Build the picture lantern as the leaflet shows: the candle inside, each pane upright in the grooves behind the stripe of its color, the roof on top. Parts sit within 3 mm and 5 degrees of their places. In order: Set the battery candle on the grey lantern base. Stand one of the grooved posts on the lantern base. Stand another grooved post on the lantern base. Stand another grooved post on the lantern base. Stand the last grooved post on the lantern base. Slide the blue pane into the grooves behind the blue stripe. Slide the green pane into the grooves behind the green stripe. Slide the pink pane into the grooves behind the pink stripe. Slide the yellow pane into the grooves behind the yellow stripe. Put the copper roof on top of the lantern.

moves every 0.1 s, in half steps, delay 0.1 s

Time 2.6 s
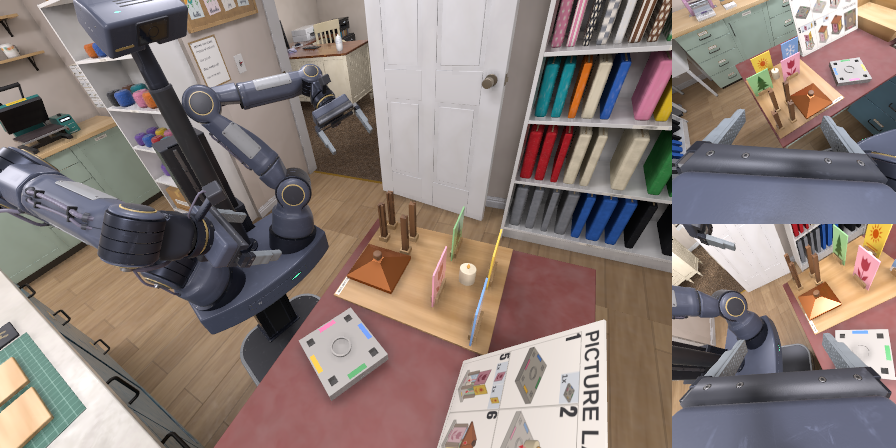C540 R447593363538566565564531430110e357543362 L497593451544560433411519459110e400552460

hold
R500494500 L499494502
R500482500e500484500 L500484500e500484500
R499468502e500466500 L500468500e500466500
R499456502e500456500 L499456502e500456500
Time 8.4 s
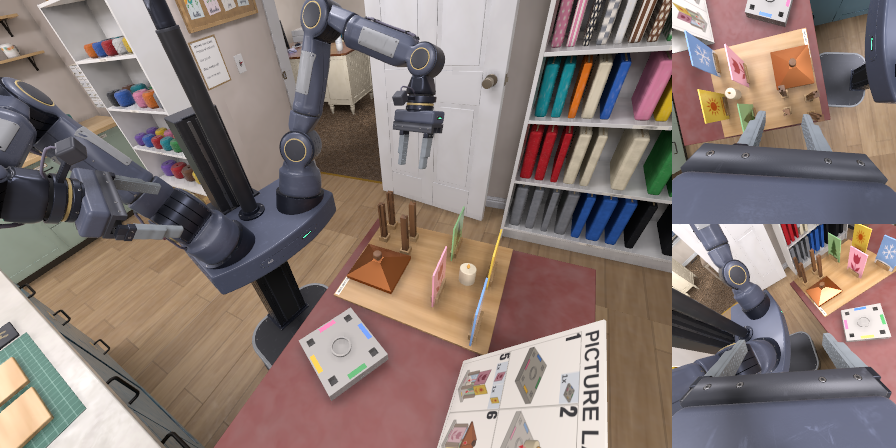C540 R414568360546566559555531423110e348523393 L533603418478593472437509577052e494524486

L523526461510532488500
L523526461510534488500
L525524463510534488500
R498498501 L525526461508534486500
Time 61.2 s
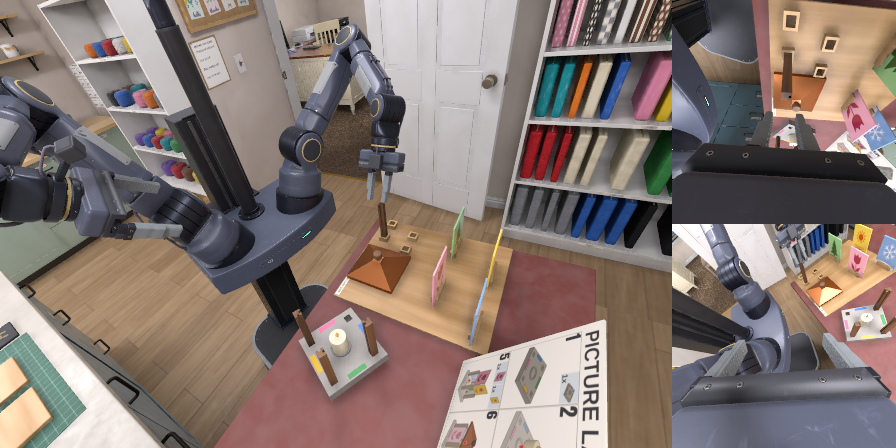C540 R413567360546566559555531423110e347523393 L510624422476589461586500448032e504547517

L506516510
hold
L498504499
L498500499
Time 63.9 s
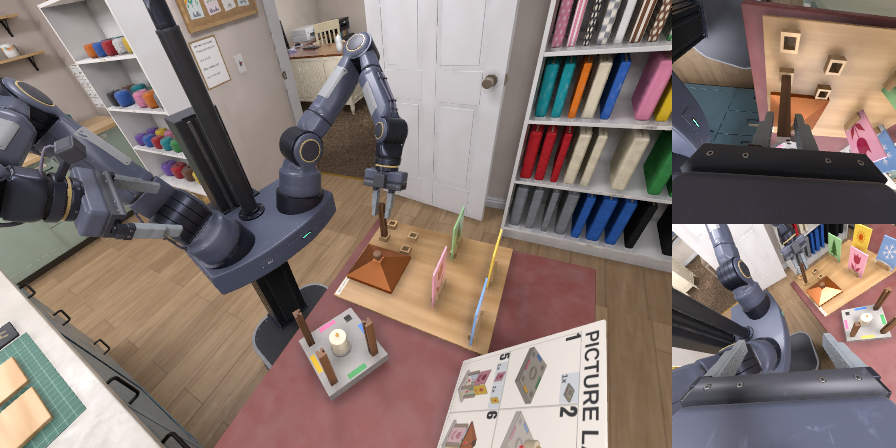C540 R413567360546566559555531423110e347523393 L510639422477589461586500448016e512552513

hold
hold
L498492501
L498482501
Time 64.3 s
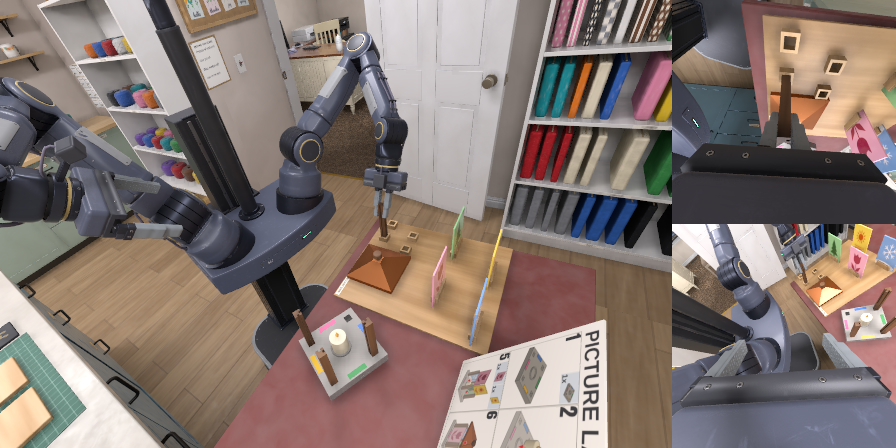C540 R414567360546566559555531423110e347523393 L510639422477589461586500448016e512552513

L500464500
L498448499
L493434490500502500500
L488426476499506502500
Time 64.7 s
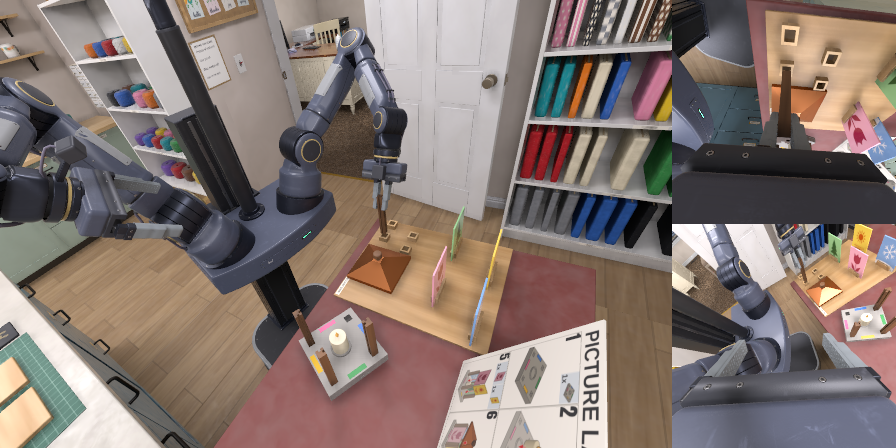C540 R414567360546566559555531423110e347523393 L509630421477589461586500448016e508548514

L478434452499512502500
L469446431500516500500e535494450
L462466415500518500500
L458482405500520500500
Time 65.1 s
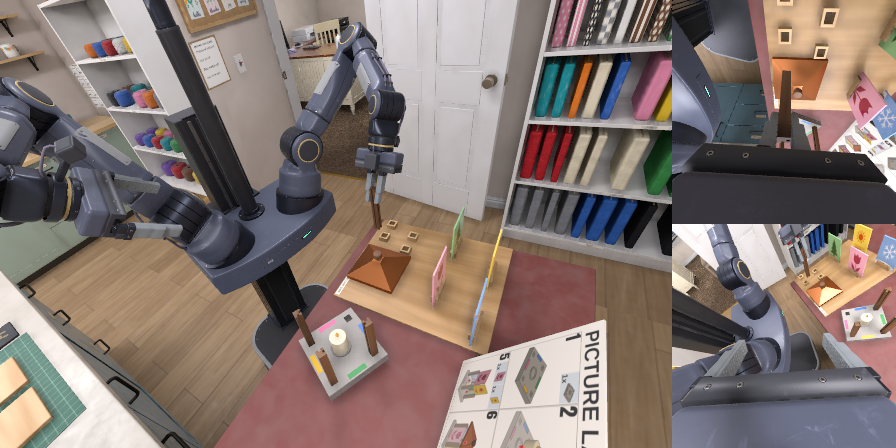C540 R413567360546566559555531423110e347523393 L504617410473589464580500440016e509544508

L455496400498520499500
L455506402498520499500
L457510403498520499500
L457512403498518499500
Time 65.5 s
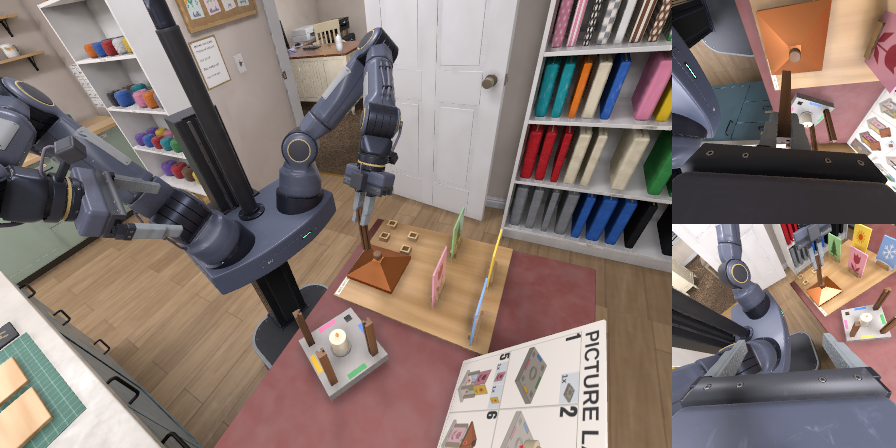C540 R414567360546566559555531423110e347523393 L494617389468589468570500429016e521547486

L456512405498518499500e530538384
L458514405498518499500
L459518410500518500500
L464522421500516500500
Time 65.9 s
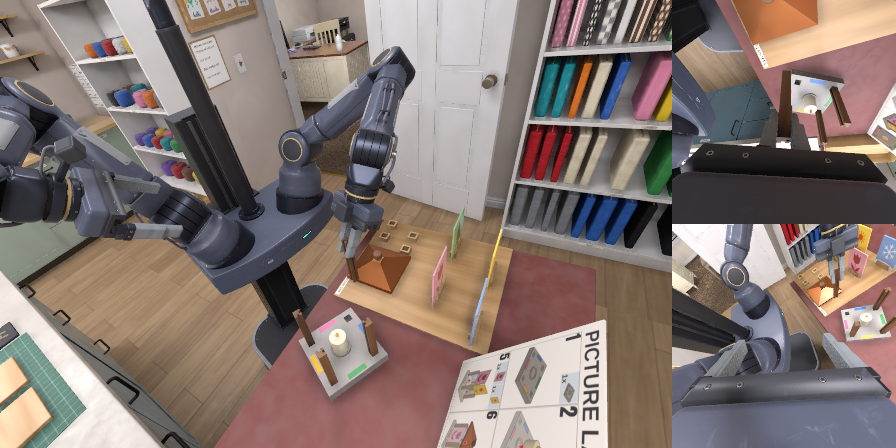C540 R414567360546566559555531423110e347523393 L485620367463589473559500419016e528555461

L472530438498512499500
L479536455498506499500
L487538472498504499500
L493536488
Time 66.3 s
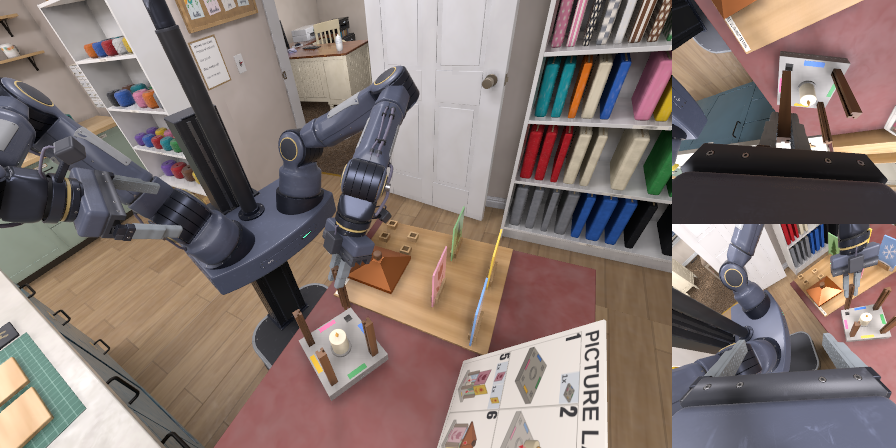C540 R413567360546566559555531423110e347523393 L479627355461589476553500415016e527561443

L499526498
L499516502
L499508502
hold
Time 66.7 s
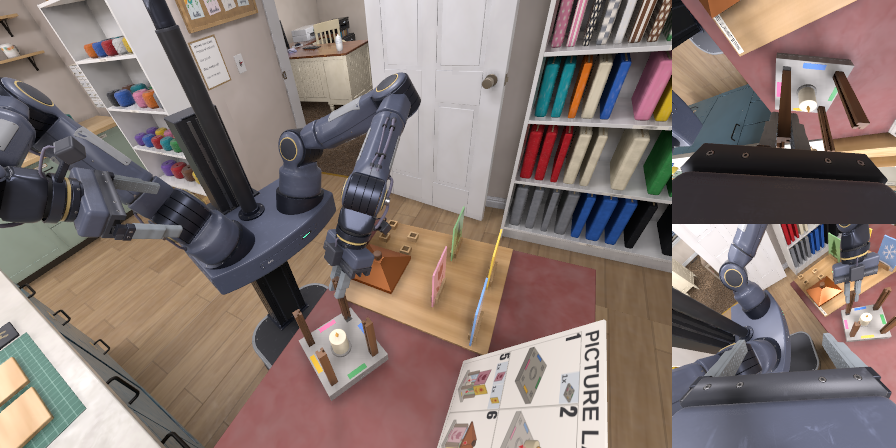C540 R413567360546566559555531423110e347523393 L478633353461589476552500415016e527564440

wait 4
L501498504
hold
hold
L499498502
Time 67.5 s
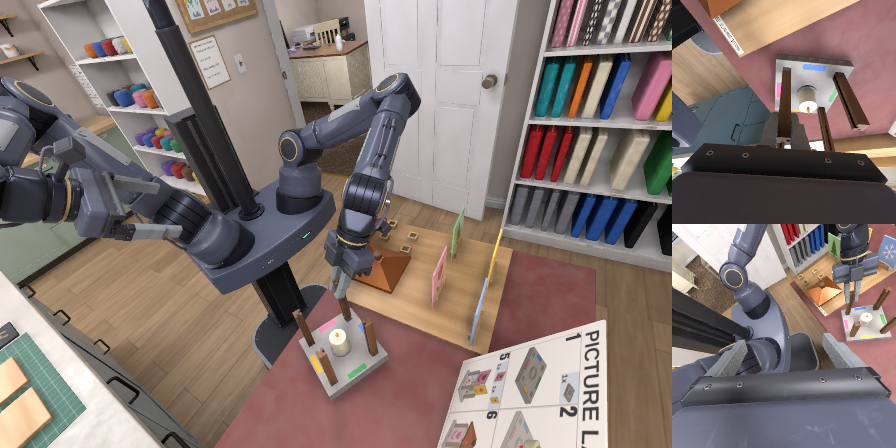C540 R413567360546566559555531423110e347523393 L479633354461589476552500415016e527565440

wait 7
L499500502
L499504502
L499508502
L499510502e504512499
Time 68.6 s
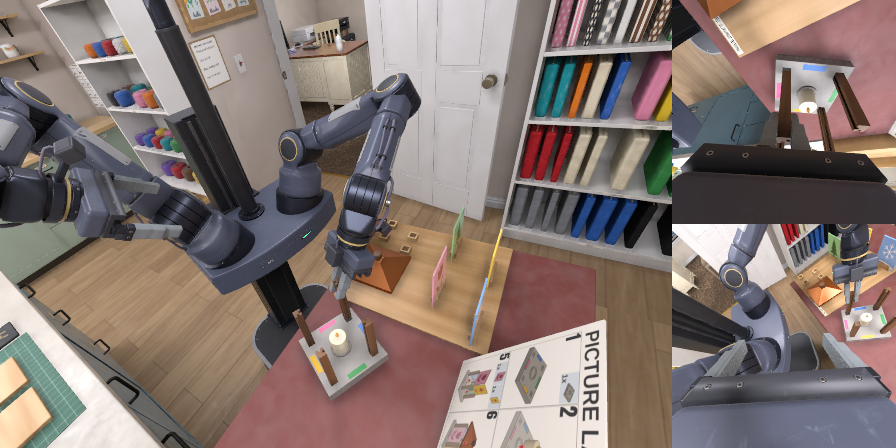C540 R413567360546566559555531423110e347523393 L479634354461589476552500415016e527565440

L501510502
L501510504
L499510504
L499510502
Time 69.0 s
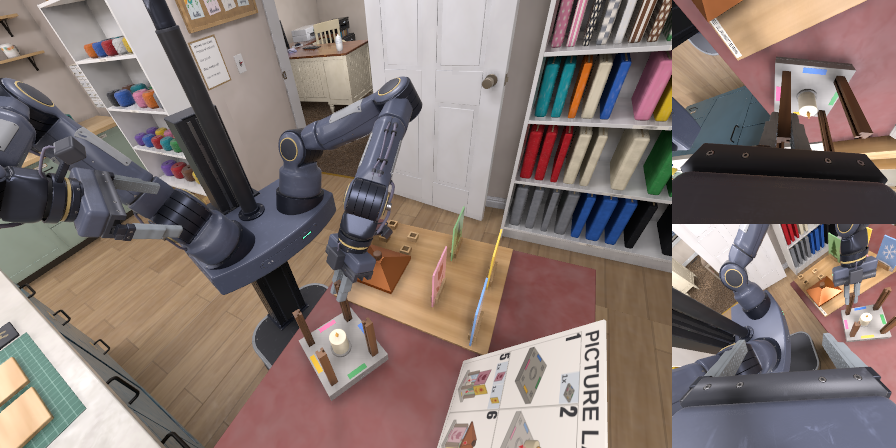C540 R413567360546566559555531423110e347523393 L479636354461589476552500415016e528567440

L499510502
L499508502
L499508502
L499510502
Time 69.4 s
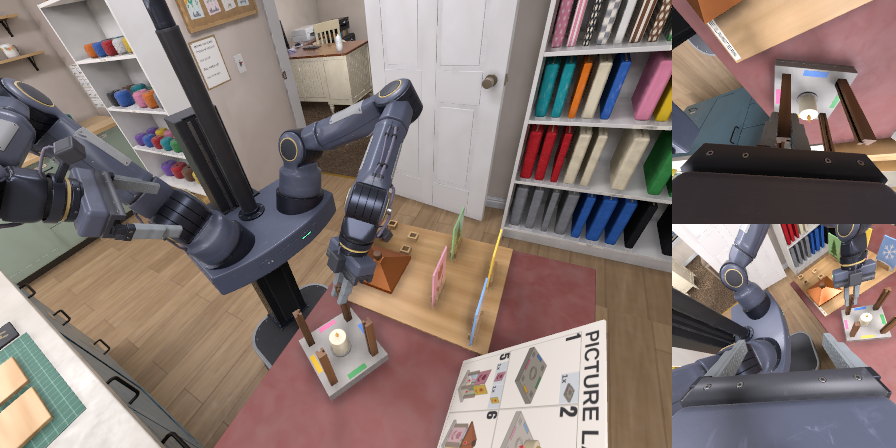C540 R413567360546566559555531423110e347523393 L479638354461589476552500415016e528568439

hold
hold
L499500504500500500516
hold
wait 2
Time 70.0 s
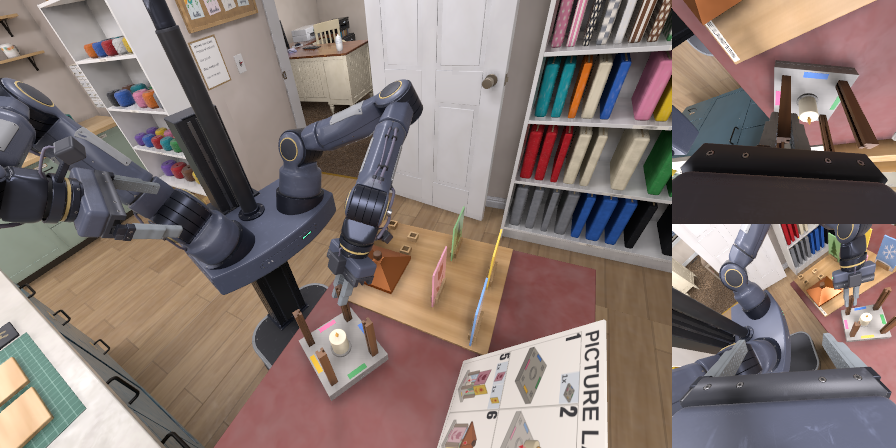C540 R413567360546566559555531423110e347523393 L479639354461589476552500415017e528568439

hold
hold
hold
L499490502
L501480502
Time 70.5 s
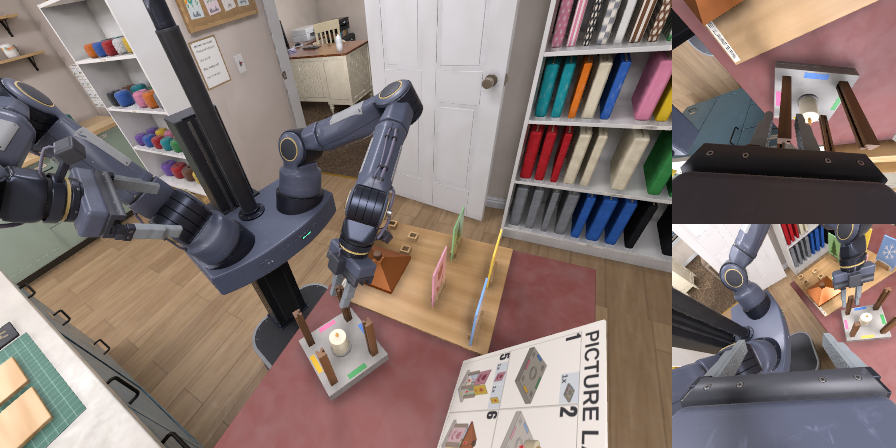C540 R413567360546566559555531423110e347523393 L479639354461589476552500415032e528568439

L505462505
L509446507
L515440506
L521442506500498500497
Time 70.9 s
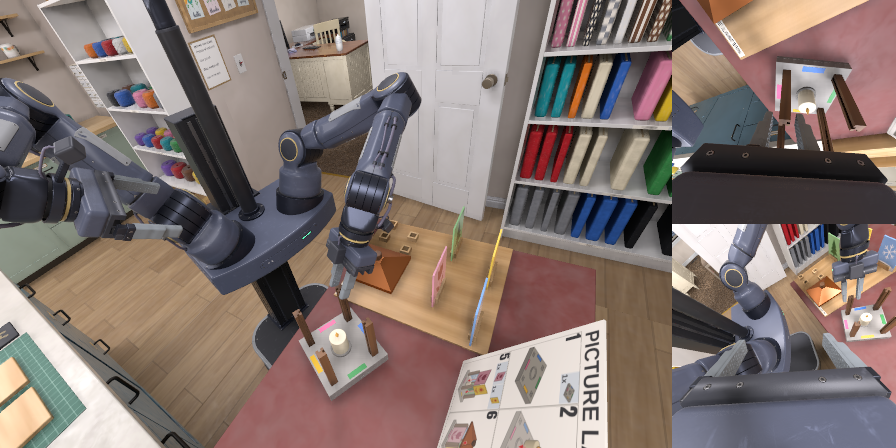C540 R413567360546566559555531423110e347523393 L481629355461589476552500415032e527563442

L541462501500494500497e505496518
L564480495498490501500
L588496491498484501500
L598502490499480502500
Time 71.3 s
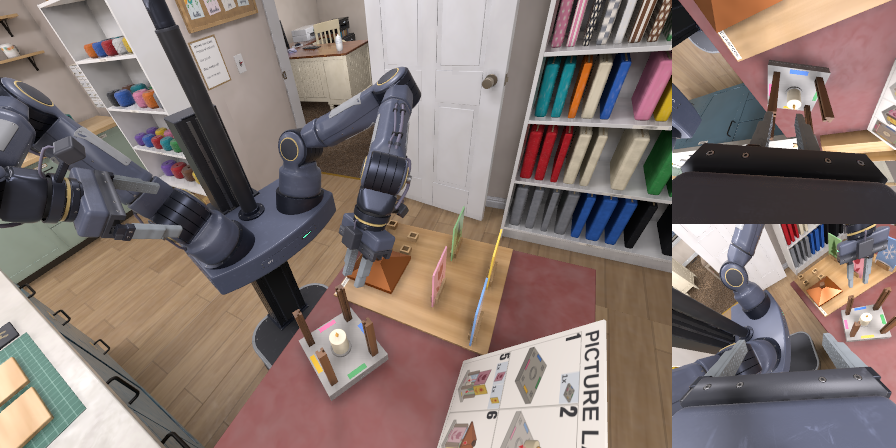C540 R413567360546566559555531423110e347523393 L494624353463589472559499419029e529563446

L603504487499478502496
L608506486498476501493
L607506488498476501500
L609506489498476501500e511528499
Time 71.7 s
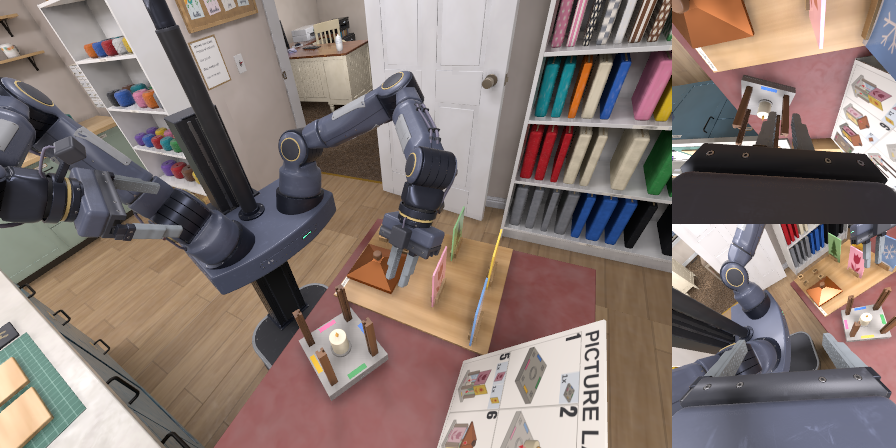C540 R413567360546566559555531423110e347523393 L514625350466588467570500428022e531566448

L608506486498476501500e508530492
L606506486498476501500e506530487
L597504488498478499500
L588504491498482499500
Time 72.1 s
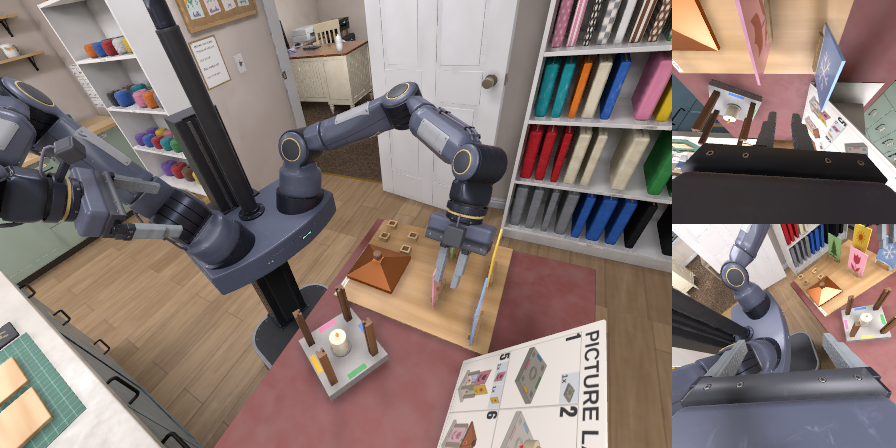C540 R413567360546566559555531423110e347523393 L537626347471587460581500442022e533572446

L571508491498488499500
L550516491498492499500
L527516493
L509514496
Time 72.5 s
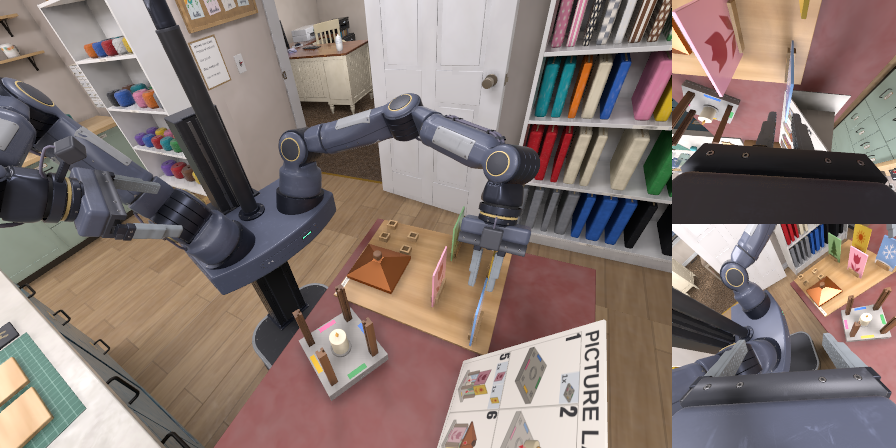C540 R414567360546566559555531423110e347523393 L551629345474586456586500449022e532577441

L502508499501500498500
hold
L498500501
hold
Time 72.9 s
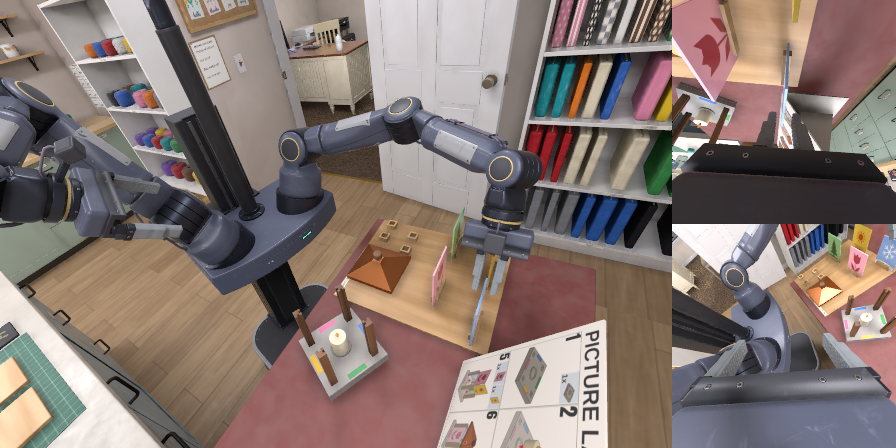C540 R413567360546566559555531423110e347523393 L552631344474586457586500449022e532579440

hold
L498506499
L496514499
L495528496
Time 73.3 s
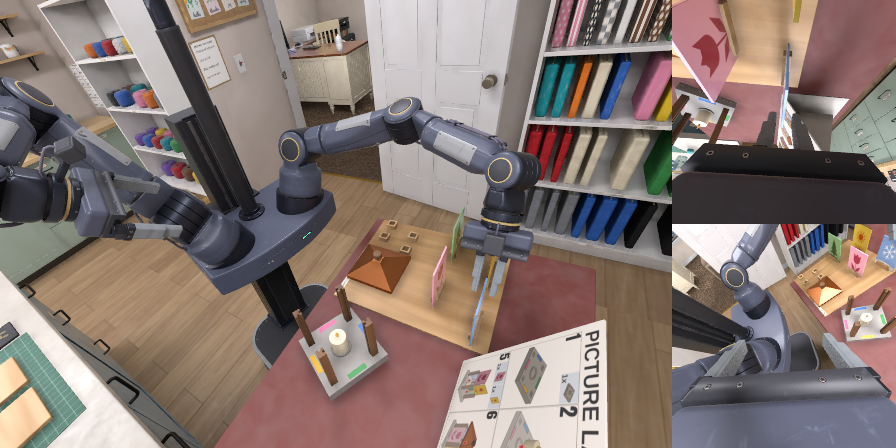C540 R413567360546566559555531423110e347523393 L552632344474586457586500449022e532579440

L495538495
L495538495
L495530495
L497516497
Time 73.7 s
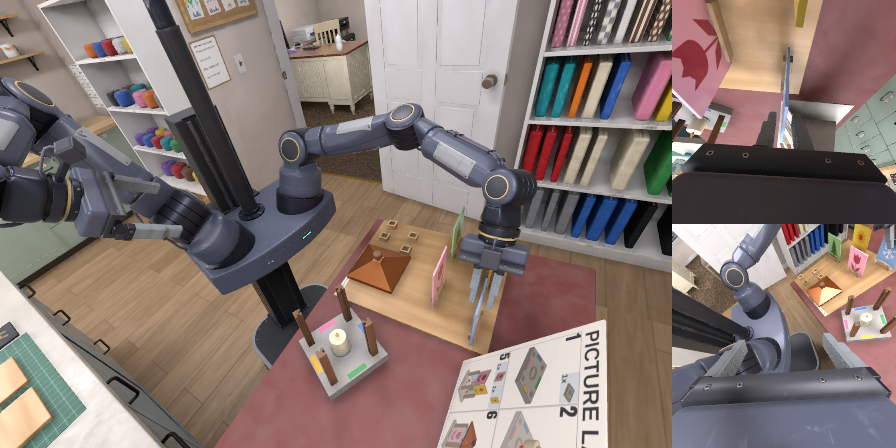C540 R413567360546566559555531423110e347523393 L551640342474586457586500449022e532583439

L496508499500500500479
L498504501
L498504501
hold
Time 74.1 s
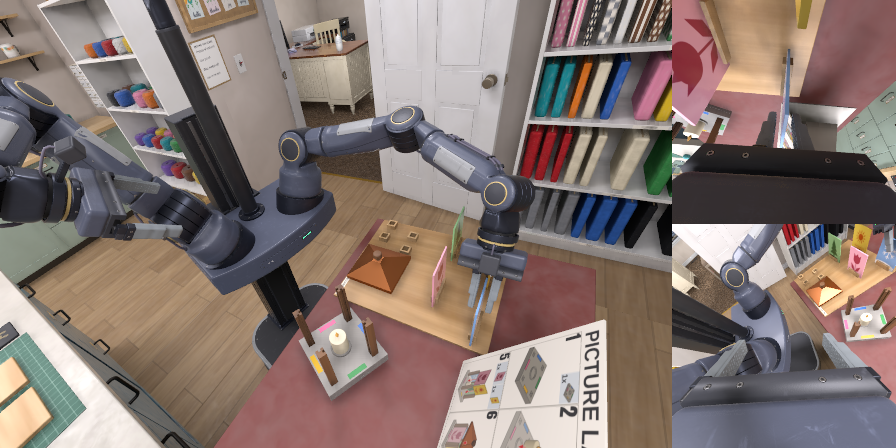C540 R413567360546566559555531423110e347523393 L551642342474587457586500449019e532584438

hold
hold
L500496500
L500490500
L498480501
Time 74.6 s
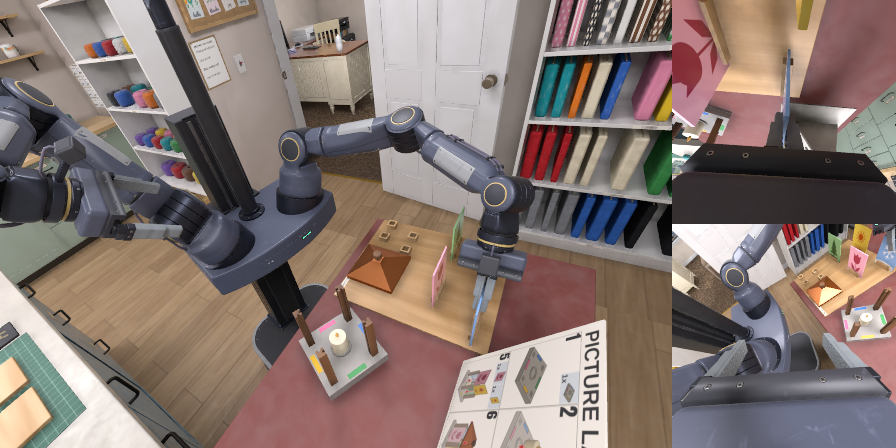C540 R413567360546566559555531423110e347523393 L551642342474587457586500449004e532584437

L499462502
L498446501
L494428500498492499500e496466507
L489414501500484500500e494456515
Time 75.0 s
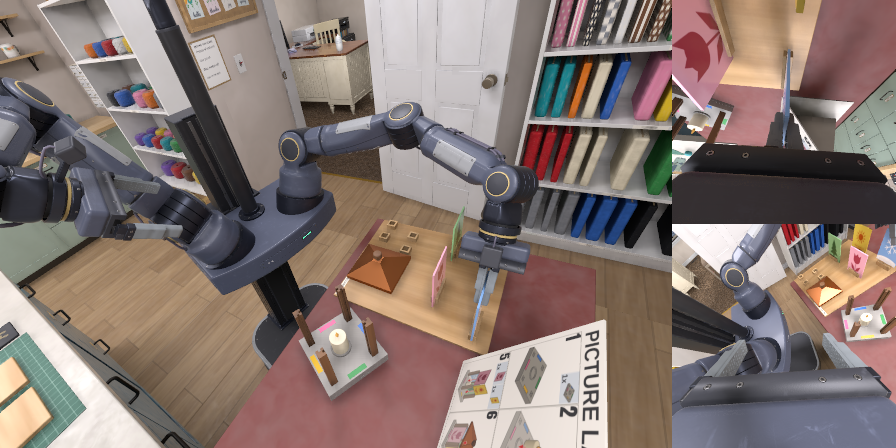C540 R413567360546566559555531423110e347523393 L551635342474586457586500449004e532581438

L481414503500474500500
L467416499500466500500
L454428500500464500500
L446440500499464502500
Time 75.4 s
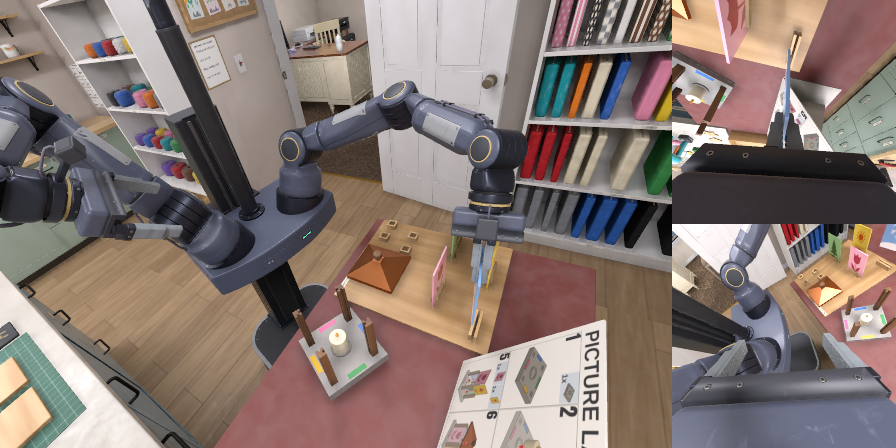C540 R413567360546566559555531423110e347523393 L545615341485586452595499469004e529564444

L435450501499464502500
L429460501500464500500
L423470501500464500500
L421480501500464500500
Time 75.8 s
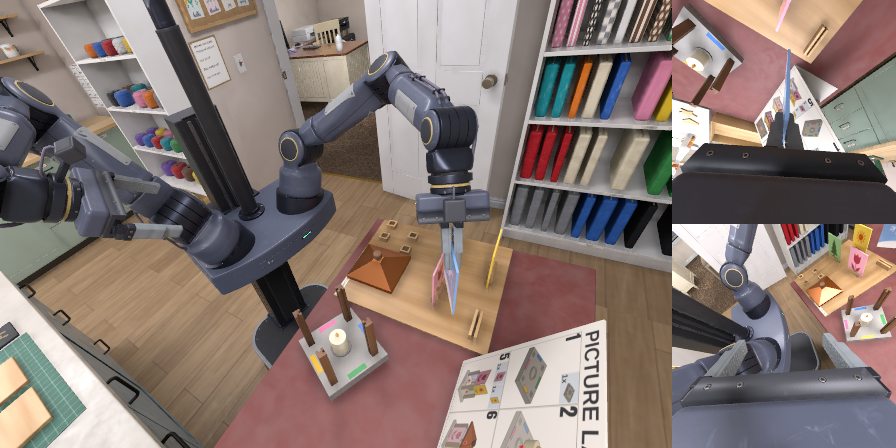C540 R413567360546566559555531423110e347523393 L533606341496586450600500492004e523552448

L418486502500462500500e454446495
L420490503500462500500
L418490502499462502500
L420492503499464502500
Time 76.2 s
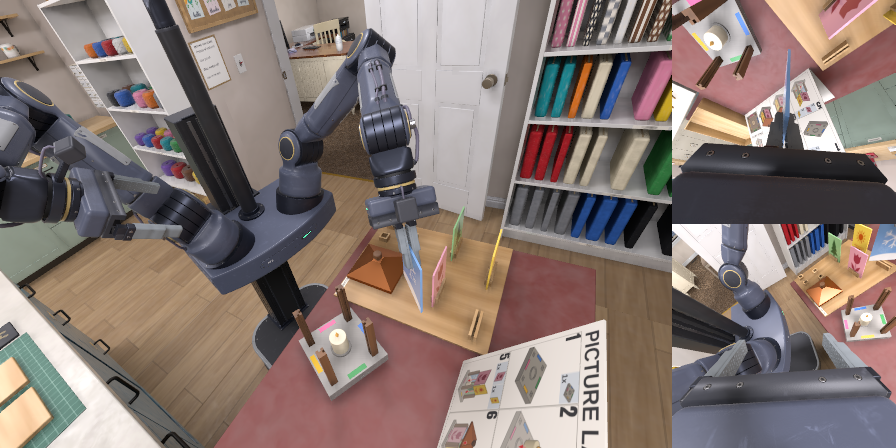C540 R413567360546566559555531423110e347522393 L516603341510586450598499520004e513540448

L426492504500466500500
L431492503500470500500
L433494502500476500500
L439500502500482500500
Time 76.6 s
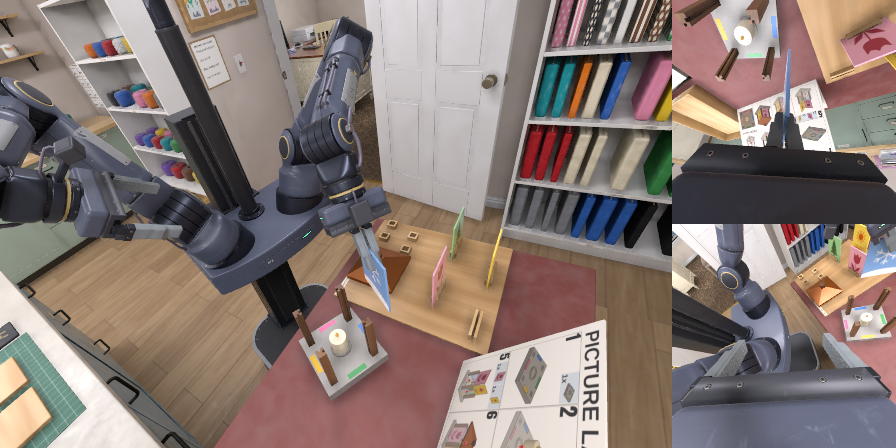C540 R413568360546566559555531423110e347522393 L498602342523586455589500545004e499532442

L455508504502488501500
L470516504
L484518504500498500500
L495512503
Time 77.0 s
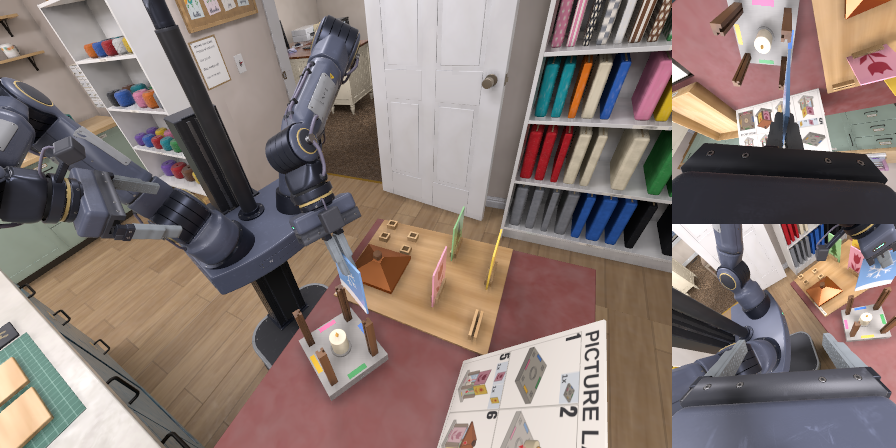C540 R413568360546566559555531423110e347522393 L489604342526587457586500552004e496531438

L499504504
L499500502
hold
hold
hold
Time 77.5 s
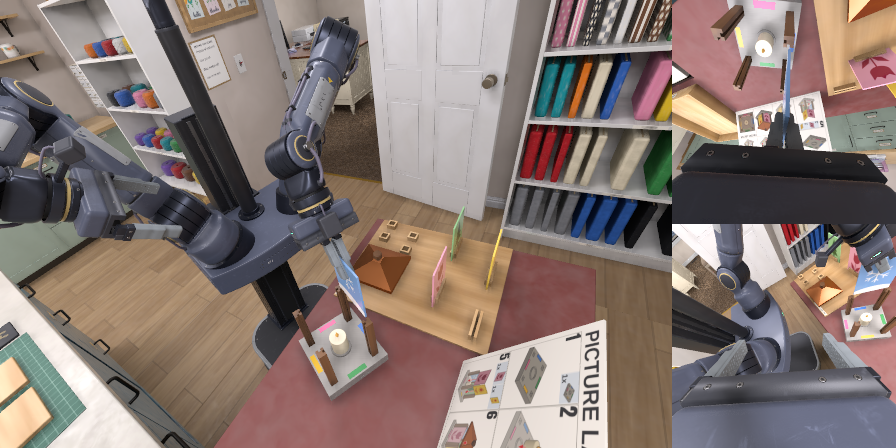C540 R413567360546566559555531423110e347522393 L489606342526586457585500552004e496531438

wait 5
L499500504
L497504503498500501500
L497506503
L499508504
L499510504
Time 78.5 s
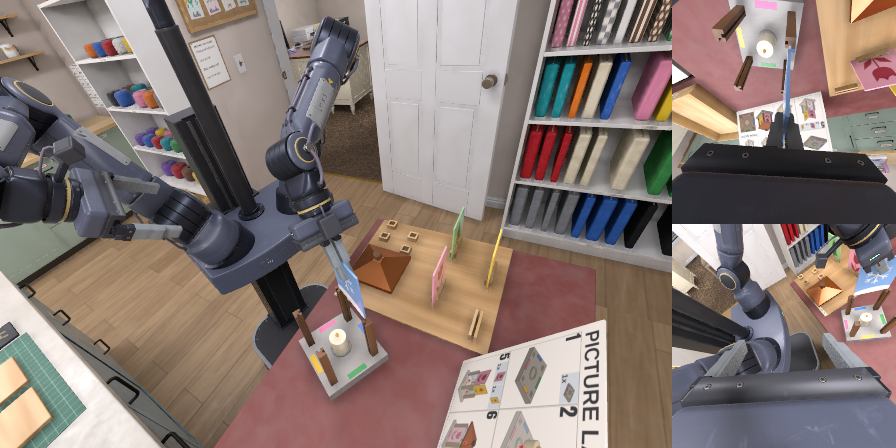C540 R413567360546566559555531423110e347522393 L489607342526586456585501552004e496531438

L499510502
L499508502
L499506504
L499506504
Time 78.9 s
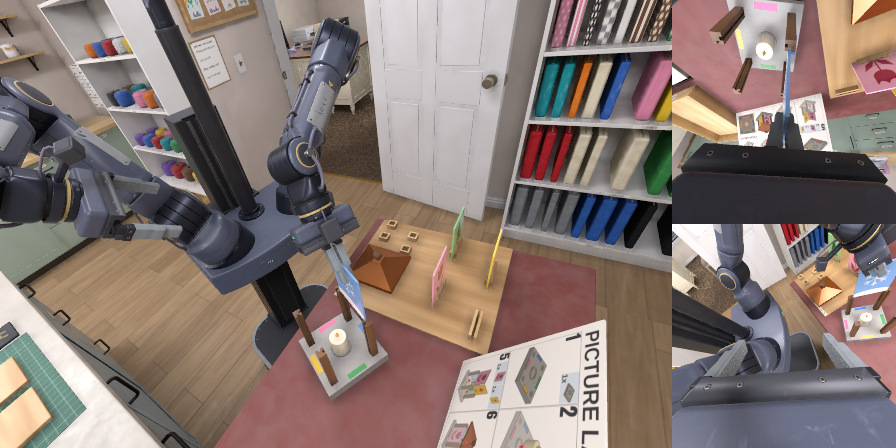C540 R413568360546566559555531423110e347522393 L489609342526586456585501552004e496531437

L501506502
L501506502
hold
hold
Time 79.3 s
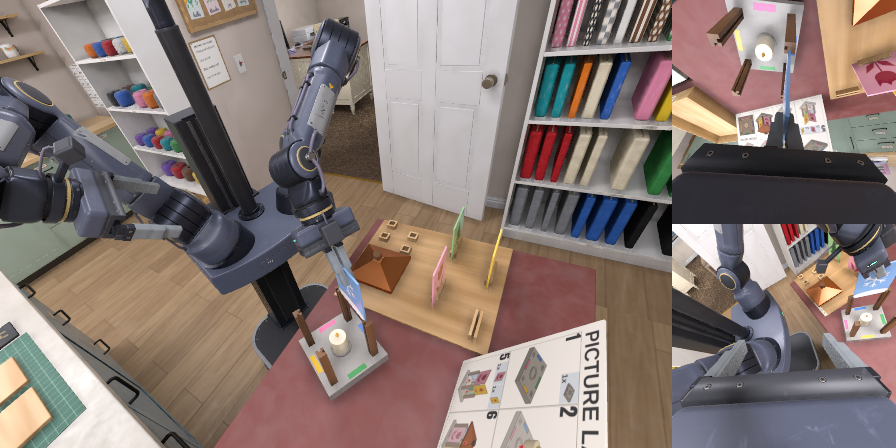C540 R413568360546566559555531423110e347522393 L489611342526586457585501552004e496532437

hold
L499502504e507506498
L499510504
L499522502
L499530502
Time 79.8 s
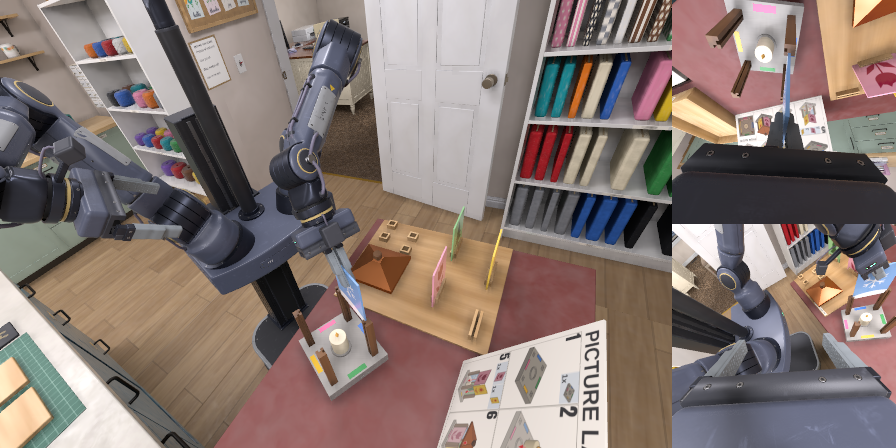C540 R413568360546566559555531423110e347523393 L489612342526586457585501552004e497533437

L499542504
L501552504
L499556502
L499556502
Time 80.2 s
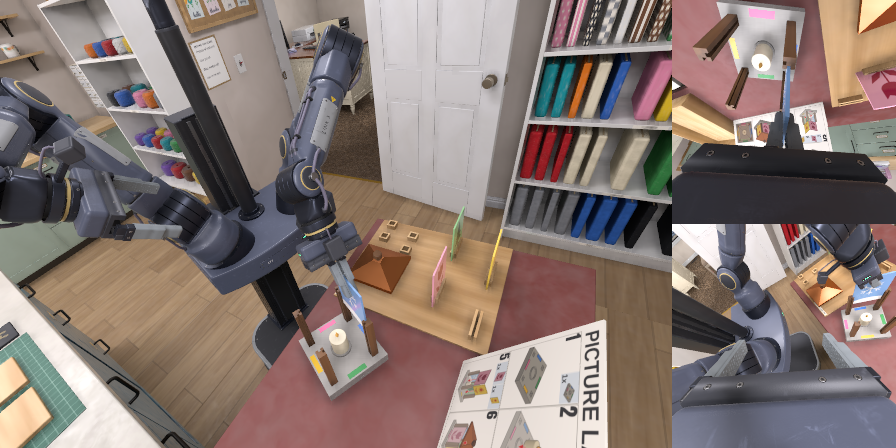C540 R413567360546566559555531423110e347523393 L489623342526586457585501552004e497536432

L499550504
L499544504
L501536502
L499530502
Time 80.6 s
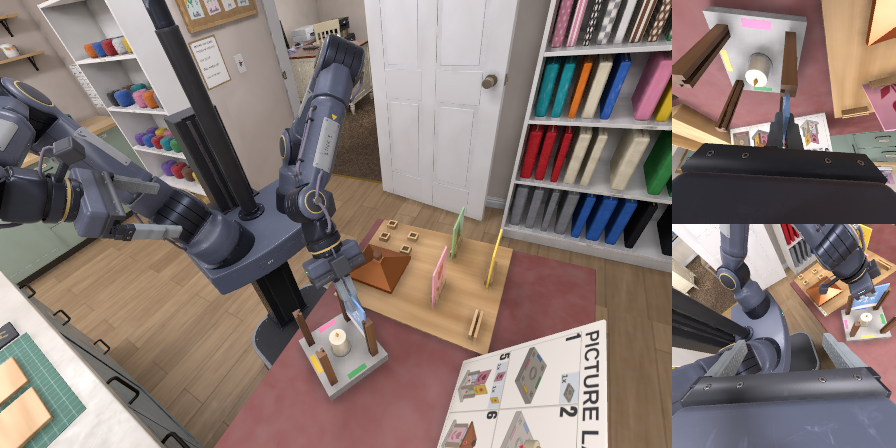C540 R413567360546566559555531423110e347523393 L489633342526586456585501552004e497539427

L499520504
L499514504
L499508504
L501504502
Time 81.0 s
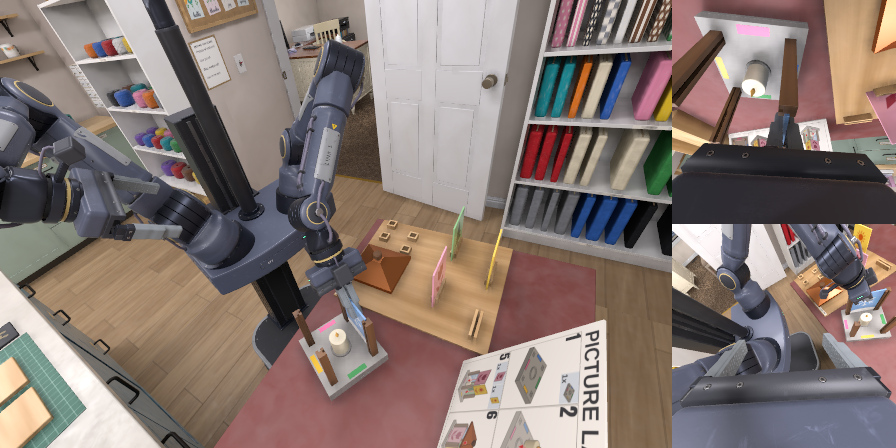C540 R413567360546566559555531423110e347523393 L489638342526586457585501552004e496540425

hold
hold
hold
L499500502500500500519
hold
